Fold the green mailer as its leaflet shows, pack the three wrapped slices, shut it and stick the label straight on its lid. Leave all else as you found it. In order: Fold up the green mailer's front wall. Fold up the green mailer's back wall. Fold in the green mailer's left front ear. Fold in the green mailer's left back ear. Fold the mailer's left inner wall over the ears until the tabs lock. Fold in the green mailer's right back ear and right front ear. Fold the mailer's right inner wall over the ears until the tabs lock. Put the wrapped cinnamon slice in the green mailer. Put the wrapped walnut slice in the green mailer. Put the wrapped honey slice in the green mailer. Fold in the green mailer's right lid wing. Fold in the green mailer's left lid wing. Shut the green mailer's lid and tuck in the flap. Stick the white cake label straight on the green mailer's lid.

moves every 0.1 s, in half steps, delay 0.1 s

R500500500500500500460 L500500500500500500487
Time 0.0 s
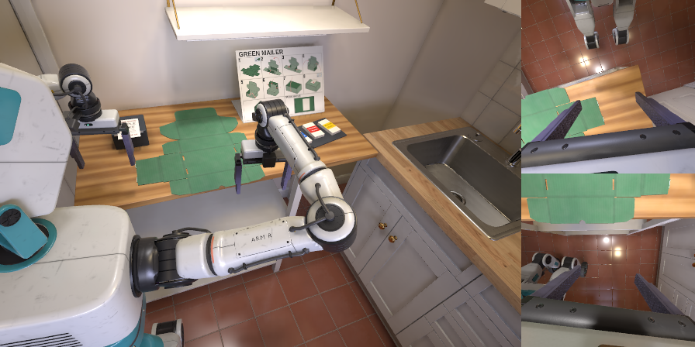C545 R518659390500600500598500520128e545602321 L403655400500600500402500479128e341599359

R500500500500500500460 L479502494500482500500
R500500500500500500460 L446502484502454499481
L423502478502438499500
L420504475501434498493
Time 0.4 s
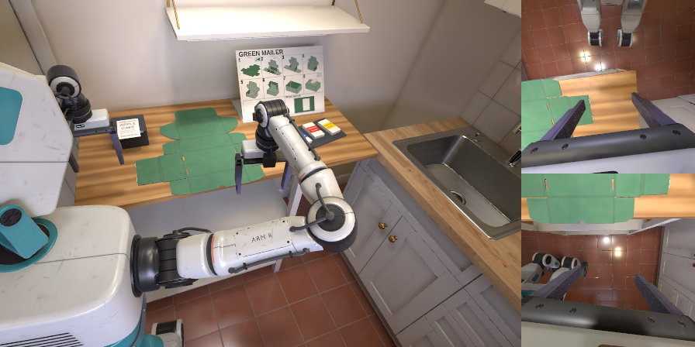C545 R518659390500600500598500520123e545602321 L396656398501600501409501458109e335598357

R500500500500500500460 L422504476501434498500
R500500500500500500460 L421504477502434499494e433488456
R500500500500500500460 L421504477502434501500e438488451
R500500500500500500460 L422504476500434500493e440494451
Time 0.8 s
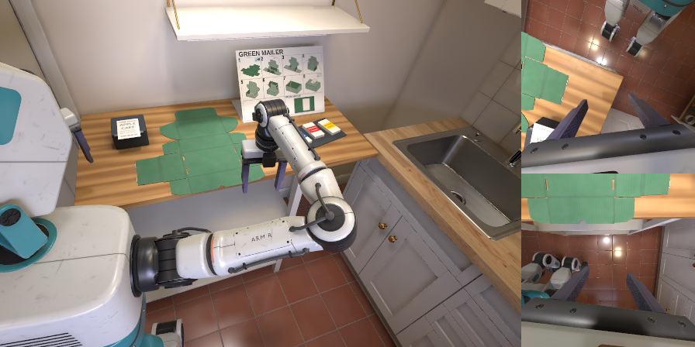C545 R518659390500600500598500520088e545602321 L378657393501600503442503419097e318596348

R500500500500500500460 L422504476501434498500e443500450
R500500500500500500460 L421504477501434498500e446502447
R500500500500500500460 L421504477501434498500
R500500500501500498460 L421502477502434501500
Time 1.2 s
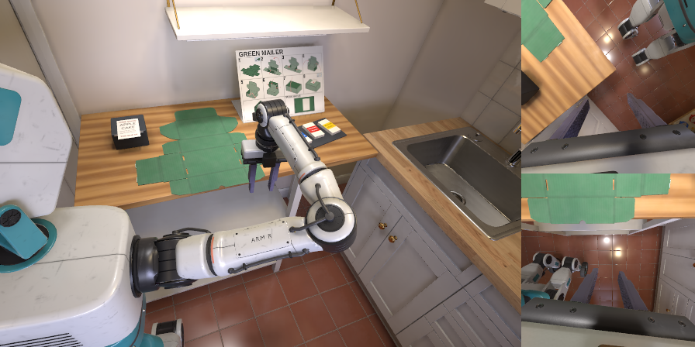C545 R518659390500600500598500520048e545603321 L360658387501600505489505401090e305596336

R500500500501500498460 L442502483500452500500
R500500500500500500460 L475502492500480500500
L496500499499496502500
hold
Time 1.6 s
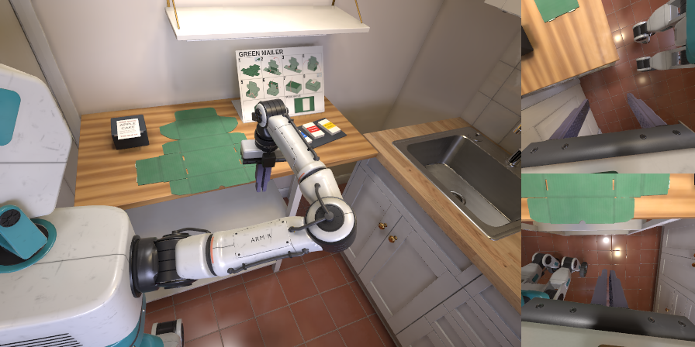C545 R518659390500600500598500520006e545602321 L350658384500600505518505402090e298598328

L500500500
hold
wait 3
R498502501
R494506507501502504500
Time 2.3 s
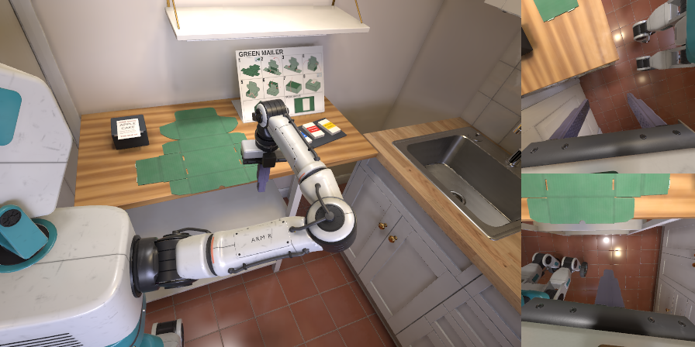C545 R518659390500600500598500520000e545602321 L351658384499600505517505402090e298598328

R488512513503504511500
R482518520506506516500e513534505
R474524528508506518500e515544512
R464528536509506523500e516554519
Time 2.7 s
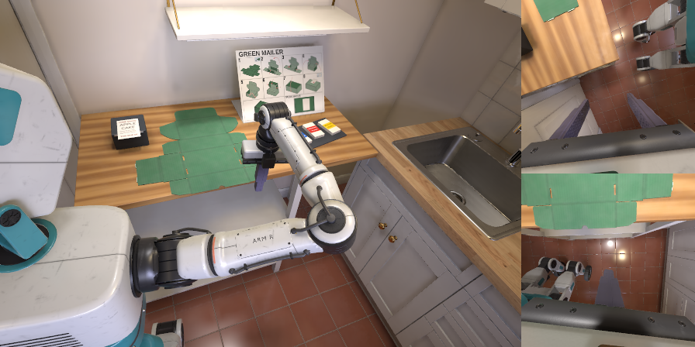C545 R515662393493600503598507518000e547606322 L351658384499600505517505402090e298597328

R452528543510508525500e514562524
R440528548509508529500e510566532
R426526555508506533500e506572541
R410522559507506535500e500572549
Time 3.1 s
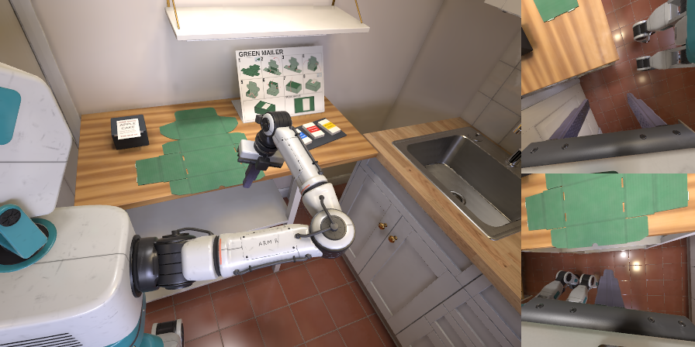C545 R505668402474596510596525513000e550620328 L351658384499600505517505402090e298597328

R395516562507504535500e491568558
R381510560506502534500e482566568
R369500557502500533500e472558577
R358492552500498533500e462548581
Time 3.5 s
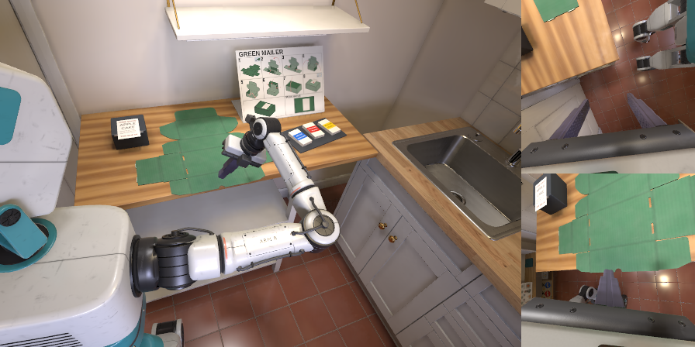C545 R482672415450585514586549512000e548636341 L351658384499600505517505402090e298597328

R349484541496496530500e454540583
R344480528493496527500e442532586
R343476515490494522500e437520583
R346474504490492516500e429506583
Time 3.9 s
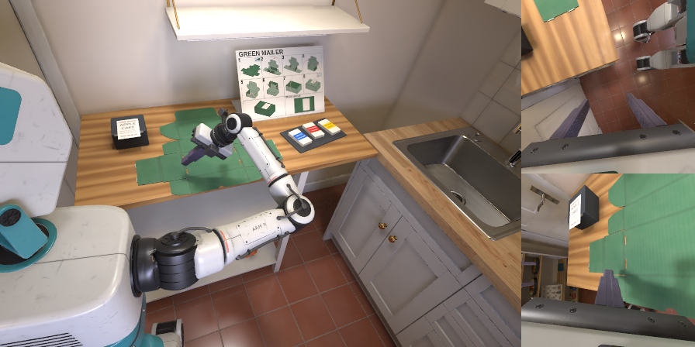C545 R449669424431572510573568512000e537646360 L351658384499600505517505402090e298597328

R351474492489492512500e424494577
R358476482488490507500e422488569
R368478474489490503500e422480560 L500500500
R378480468492492500500e425474551
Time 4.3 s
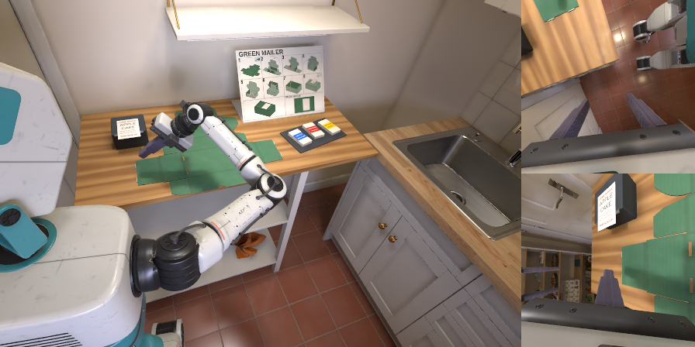C545 R415663422425566498566575511000e519645378 L351658384499600505517505402090e298597328

R391482466495494497500e429470542
R406486465497494495500e436470533
R422490467499494496500e444472525
R433492470499496496500e452470518
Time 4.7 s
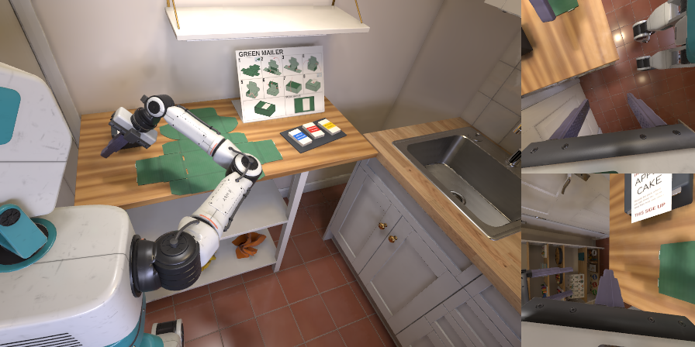C545 R390660415427568490567573511000e502638388 L351658384499600505517505402090e298597328

R449496474499498496500e459472514
R462498480499498496500
R474498487
R487498493
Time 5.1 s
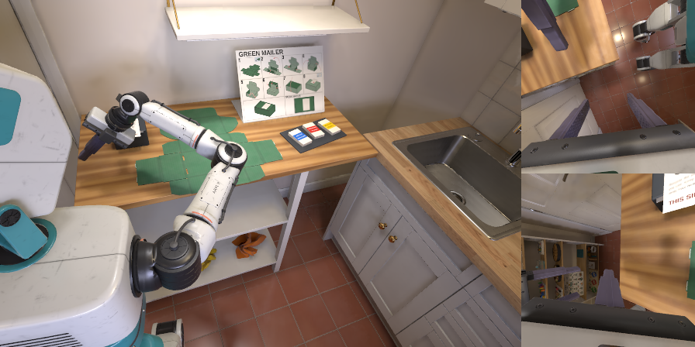C545 R378659409430571488570571512000e493633391 L351658384499600505517505402090e298597328

hold
hold
hold
hold
B500500498
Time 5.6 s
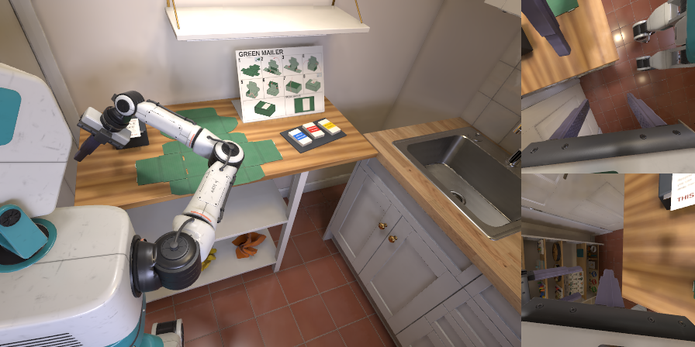C545 R377658408430571488570571512000e491632391 L351658384499600505517505402090e298597328

B500500492
B500500485
B500500477
L502500501 B500500470
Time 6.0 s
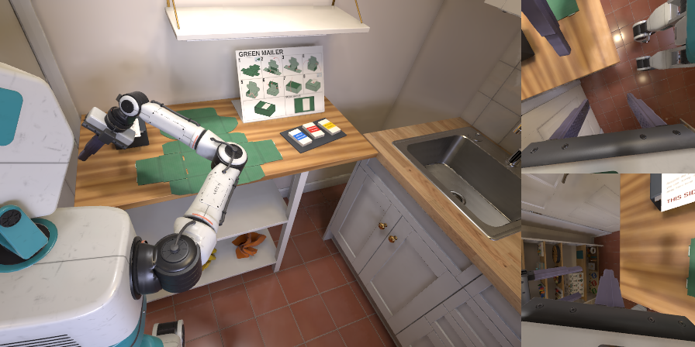C545 R381658409430571490570571510000e494632390 L354658386499600505514505401090e299597331

R502500501 B500500464
B500500458
B500500452
B500500446
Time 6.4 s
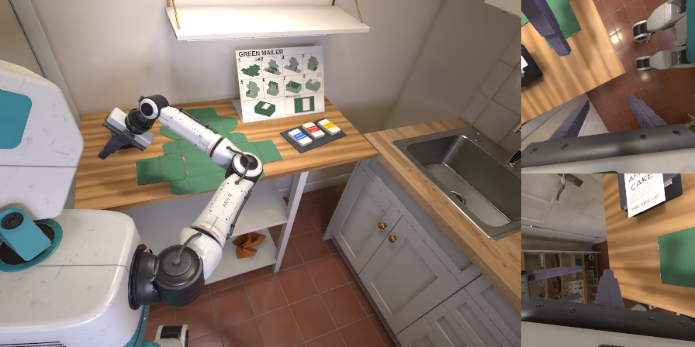C545 R395658413429571498571571502000e504632381 L366658393500600505502505400090e304597344

L502500501 B500500441
R502500501 B500500436
B500500432
B500500428
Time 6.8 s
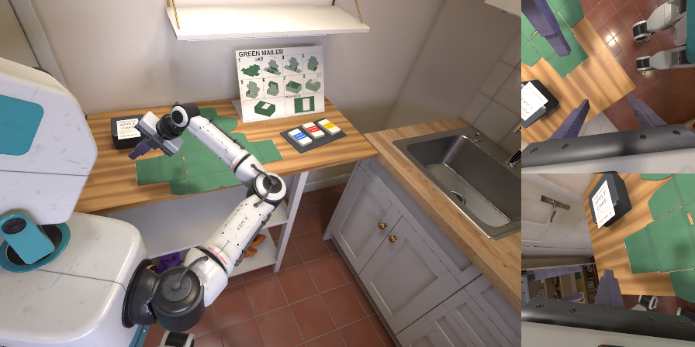C545 R419658415430571512570571488000e519633364 L386658401501600505483505402090e316597364

B500500425
B500500422
B500500420
B500500419
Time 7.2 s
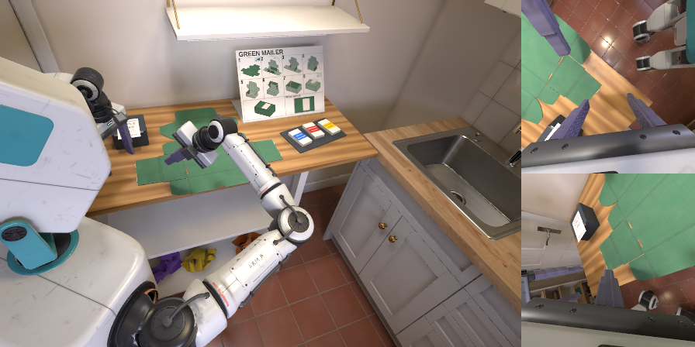C545 R448658411435570528565571472000e533633338 L413658406502600505461505408090e335597385

B500500418
B500500418
B500500418
B500500420
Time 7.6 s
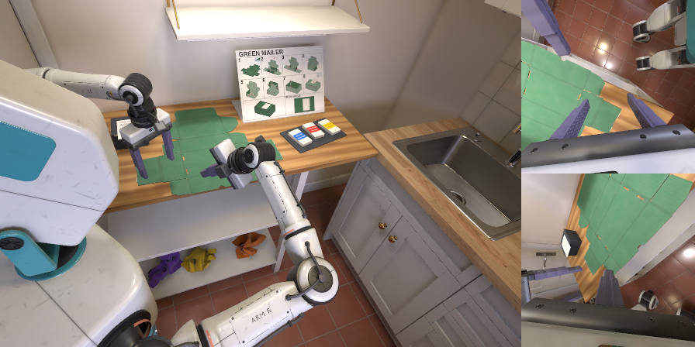C545 R477658400444570543556571457000e541633308 L442658403503600504439505421090e362597403

B500500422
B500500424
B500500426
B500500430
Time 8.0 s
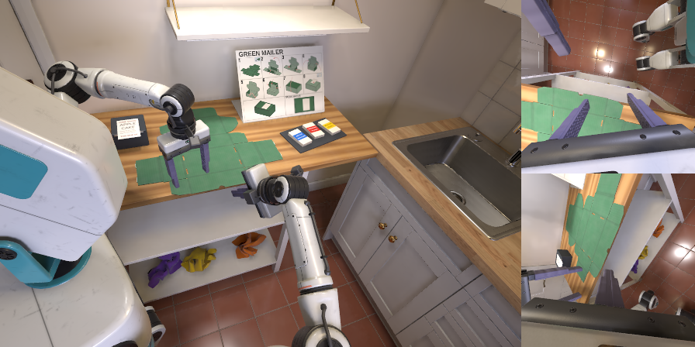C545 R502658382456570556544571445000e542633277 L468658394504600503422505438090e391597413

B500500435
B500500439
B500500444
B500500450
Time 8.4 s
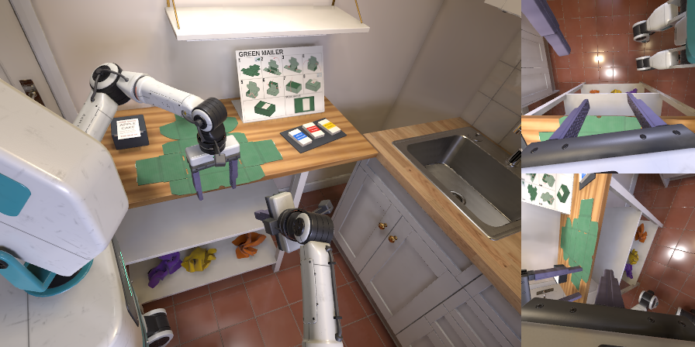C545 R518658364468570563532571437000e536633252 L488658382504600503411505455090e416597416

B500500456
L499500502 B500500462
B500500468
R499500502 B500500475
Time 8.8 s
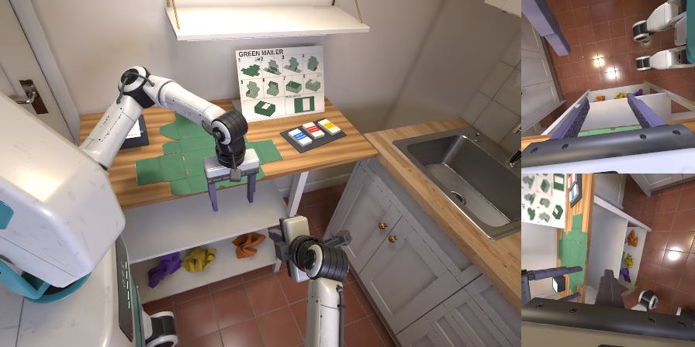C545 R527658350476570567523571434000e529633236 L499658372505600502406505467090e434597415

B500500483
R497500503 L498500501 B500500490
hold
B504500499
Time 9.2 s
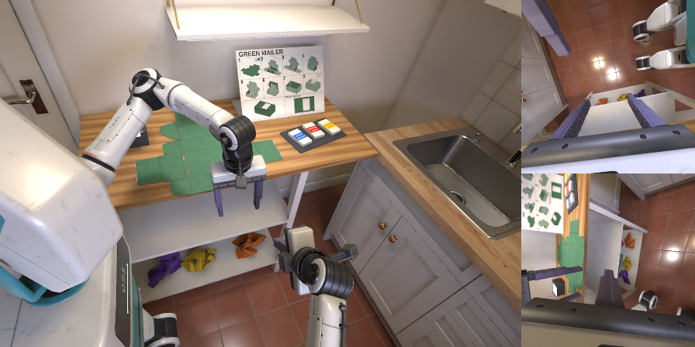C545 R529658345480570568520571432000e526633230 L503658368505600502404505471090e441597414

B511500500
B519500500
B526500500
B532500500
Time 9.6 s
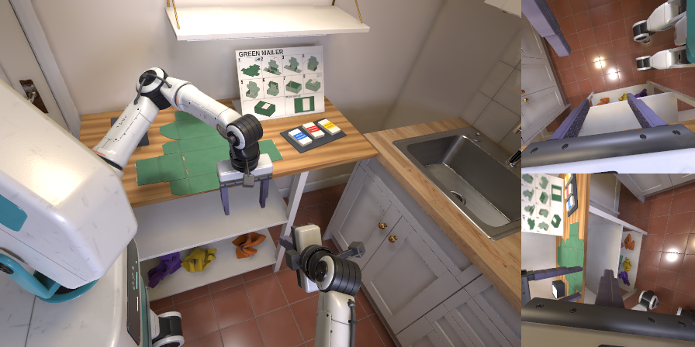C545 R535658347480571568520571432000e530632231 L508658370505600502404505471090e445597416

R502502499 B538500500
B544500499
R502502501 B550500499
B555500500
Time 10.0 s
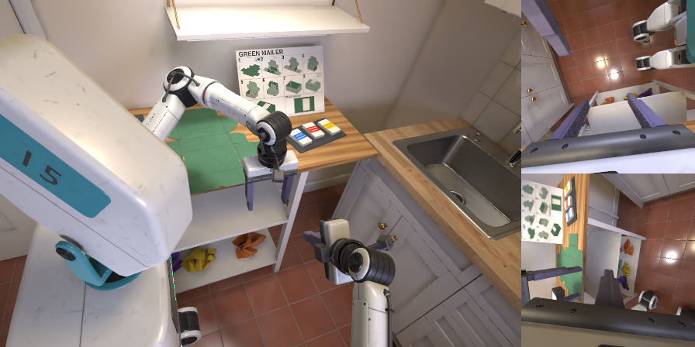C545 R552658352480571568520571432000e546633236 L525658376505600502404505472090e461597421

B559500500
B562500499
B565500499
B568500500
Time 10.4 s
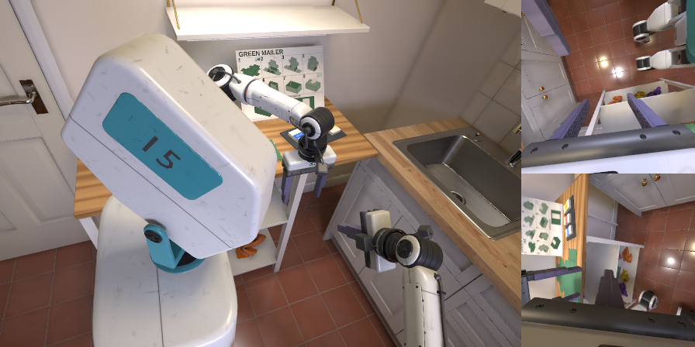C545 R577658361480571568520571432000e570633244 L551658384505600502404505472090e486597429

B569500500
B570500499
B570500499
B569500499
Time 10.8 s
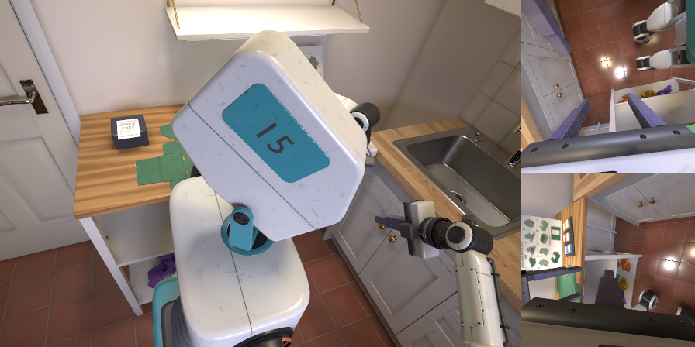C545 R607658370480571568520571432000e599633254 L580658394505600502404505472090e515597439

B568500500
B566500500
B563500499
B559500499
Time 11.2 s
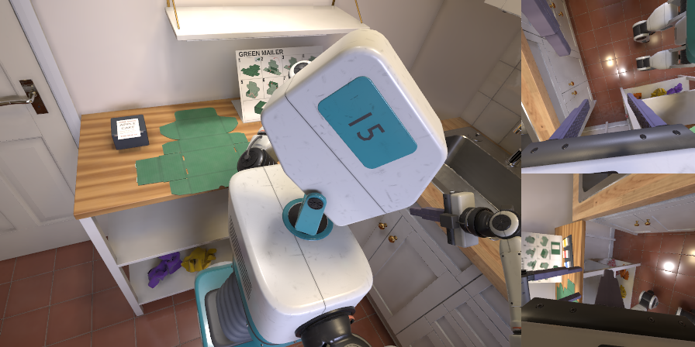C545 R636659380480571568520571432000e628633263 L609658403505600502404505472090e544597448

B555500500
B550500500
B545500500
B539500499
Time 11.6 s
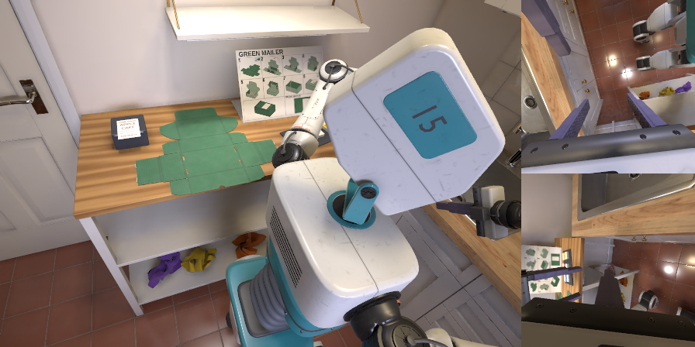C545 R659659387480571568520571432000e652633271 L632658411505600502404505472090e568597456

B532500499
B526500500
B519500500
B512500500
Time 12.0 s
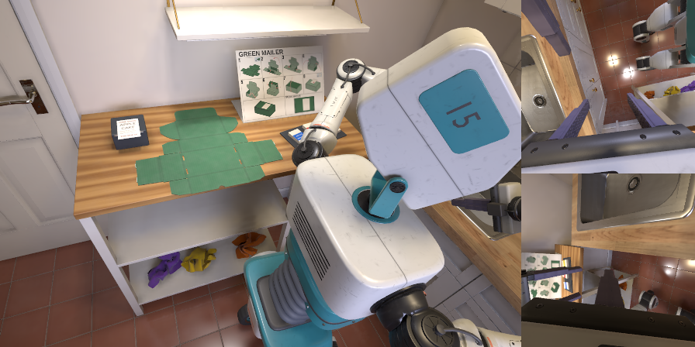C545 R672659391480571568520571432000e666633275 L645658415505600502404505472090e583597460

hold
B501500503
B500500509
B500500516
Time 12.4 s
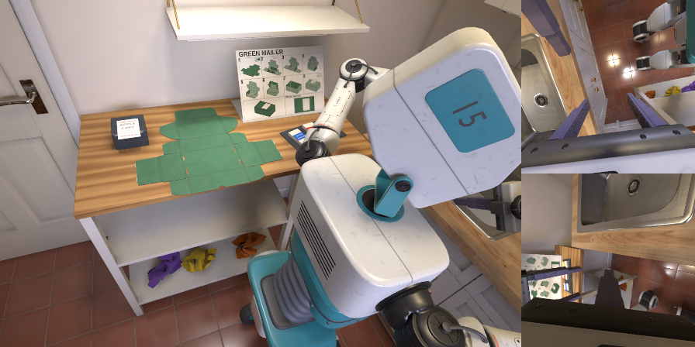C545 R673658392480571568520571432000e669633276 L646658416505600502404505472090e585597462

B500500522
B500500528
R499500502 L499500502 B500500534
R499500502 L499500502 B500500541
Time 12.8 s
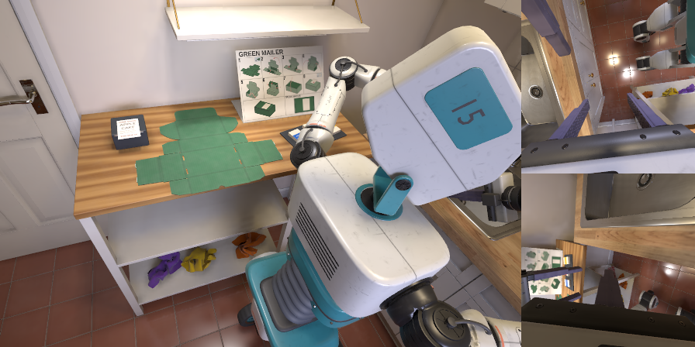C545 R669659401475571566525571434000e673633283 L640658422505600502407505465090e577597463

B500500547
B500500552
B500500556
B500500561
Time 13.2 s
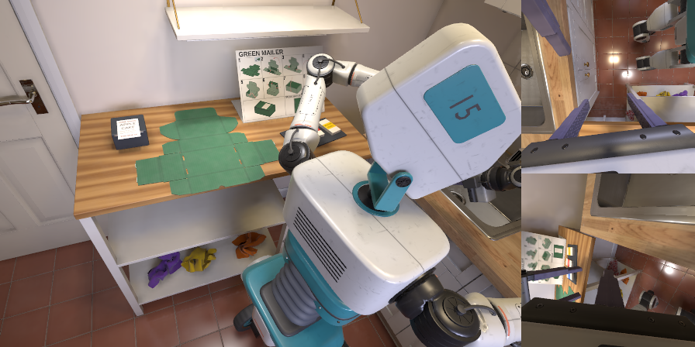C545 R658659416465571562535571439000e680633300 L627658433505600503413505451090e559598464

R498500501 L498500501500498500500 B500500566
B500500570
B500500573
B500500575
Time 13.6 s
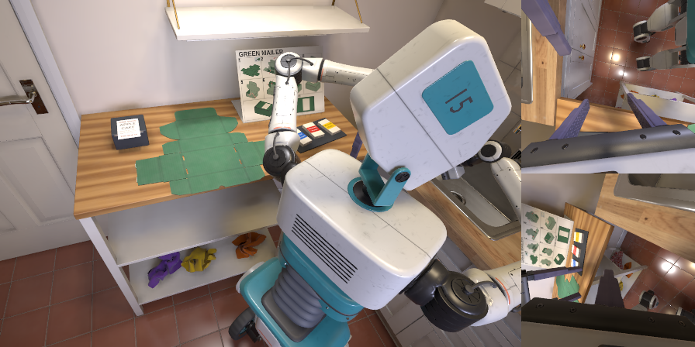C545 R639659435453571553547571447000e685633325 L605658445504600503426505433090e533598461

B500499578
B500499580
B500500581
B500501582
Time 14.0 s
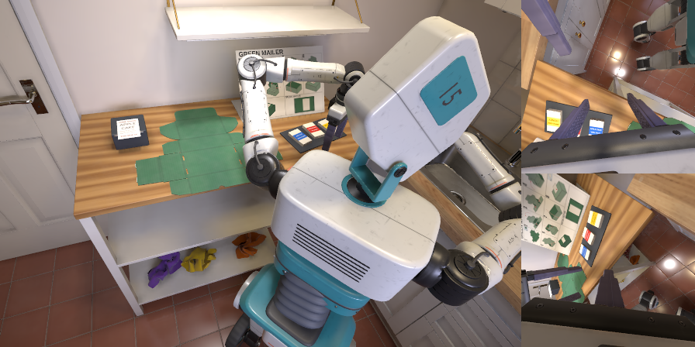C545 R614659451441571540558571460000e685633355 L579658452503600504444505417090e505598450

B500500583
B500500582
B500500581
B500500580
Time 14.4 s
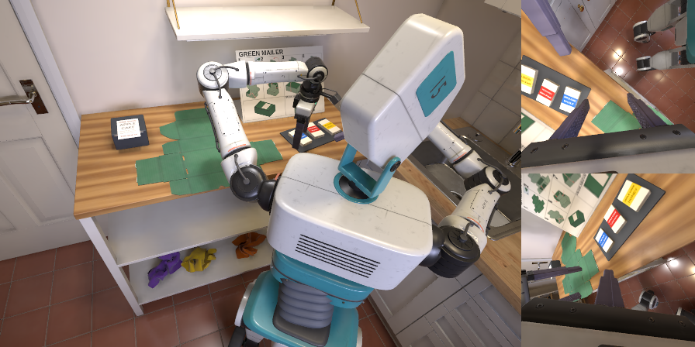C545 R584659460433571524566571476000e676633386 L549658453502600505467505406090e478598432

B500500579
B500500576
B500500573
B500500569
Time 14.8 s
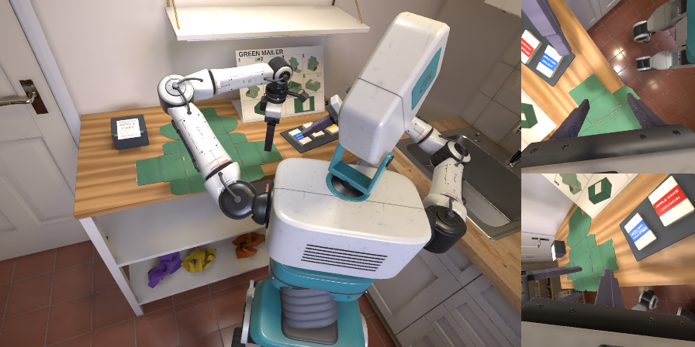C545 R554659462430571507570571493000e662633412 L522658446501600505491505401090e458598409

B500500566
B500500562
L502500501 B500500557
B500500551
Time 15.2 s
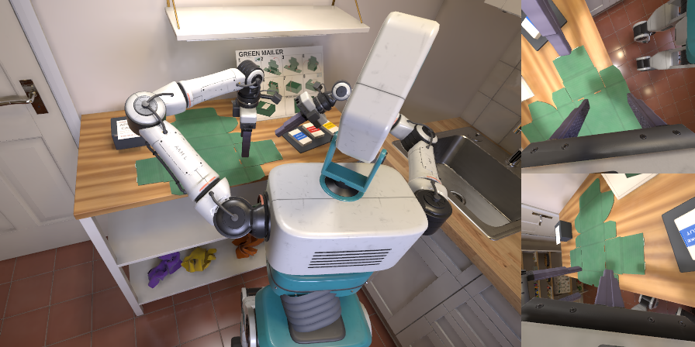C545 R529659458430571493570571507000e644633431 L501658436500600505511505401090e446598387

R502500501 B500500546
B500500541
B500500535
B500500528
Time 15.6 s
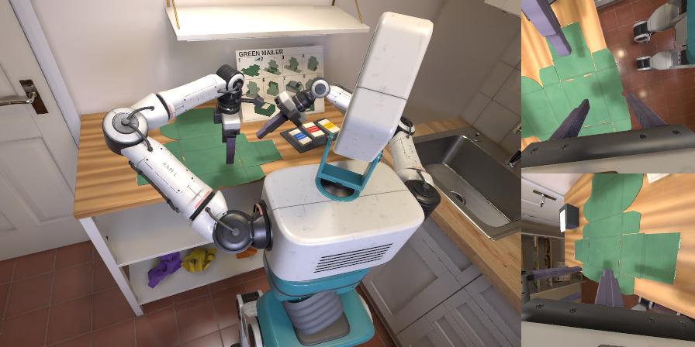C545 R513659452431571483569571517000e630633442 L488658427499600505524505403090e440598369

R502500501 B500500522
B500500516
R501500502 L501500502500502500500 B500500509
hold
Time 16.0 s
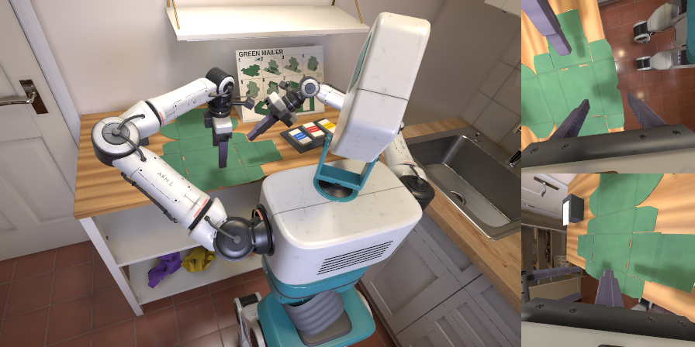C545 R506659449432571479567571521000e622633447 L483658422499600505530505405090e438598360

hold
hold
hold
R457520505500498500500 L482540512500498500500
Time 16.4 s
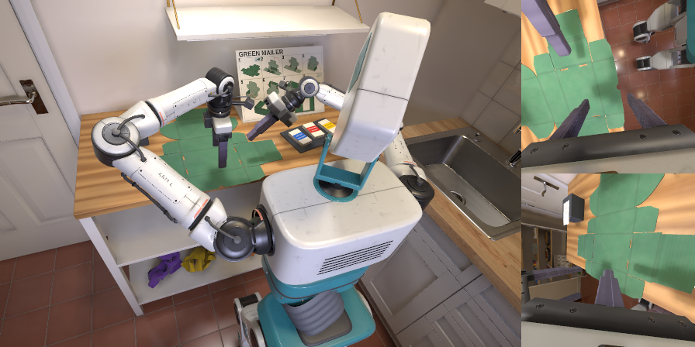C545 R506659449432571479567571521000e622633447 L483658423499600505529505405090e438598360

R415542511500496500500 L467580524500494500500
R396552510500496500500 L459598529500494500500
R398548511500496500500 L462592527500494500500
R402546512502496501500 L472576522500494500500e492528508
